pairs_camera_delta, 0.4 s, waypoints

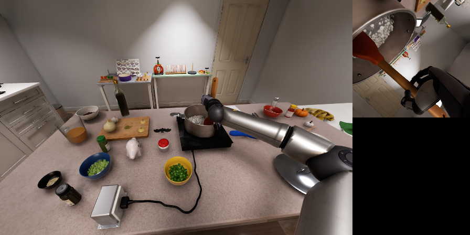R 192 -91 619, 65 -29 71, -75 -38 54, 7, tips 14 25 91, 15 52 91, 5 38 53, -8 37 47. Base. Head -6 35. Camera 1465, 0 -81 -58

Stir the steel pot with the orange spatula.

position x=-60 y=+12 z=-16 rotation rx=-0.2 ry=-0.1 rz=+0.3 grip=-7 thumb thumb_x=+3 thumb_y=+22 thumb_z=-13 index index_x=+5 index_y=-23 index_z=-18 middle middle_x=+0 middle_y=+0 middle_z=+0 ring ring_x=+0 ring_y=+0 ring_z=+0 | base forward=+0 left=+0 turn_left=+0.0
